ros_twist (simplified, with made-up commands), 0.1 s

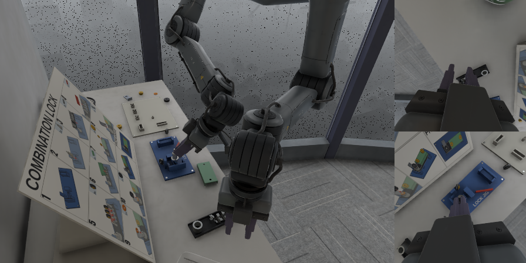R 308 116 67, 50 -35 -79, -58 -82 0, 4. L 282 426 96, 0 0 -100, 81 -59 0, 30. Base. Camera 494 698 595, -31 -74 -60, -93 37 2

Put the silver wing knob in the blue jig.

right_twist: {linear: {x: 0.002, y: -0.003, z: -0.020}, angular: {x: 0.00, y: 0.00, z: -0.17}}
right_gripper: {position: 0.000}
left_twist: {linear: {x: 0.000, y: 0.000, z: 0.000}, angular: {x: 0.00, y: 0.00, z: 0.00}}
left_gripper: {position: 0.030}
cmd_vel: {linear: {x: 0.000, y: 0.000}, angular: {z: 0.00}}
